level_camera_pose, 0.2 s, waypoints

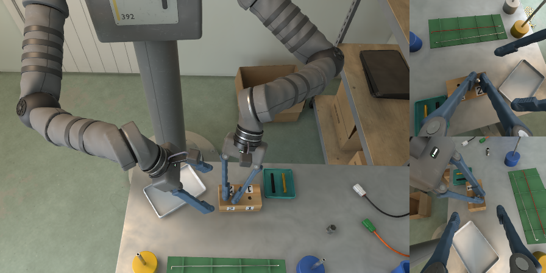R 3 721 334, 61 79 1, 2 -1 -100, 95. L 69 753 326, -19 84 -50, -93 0 36, 7. Camera 819, 0 83 56, 100 0 0
R501680333561579501502499400095 L517688332481584450407500536007

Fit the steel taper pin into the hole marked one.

L517687332481584450407500536000
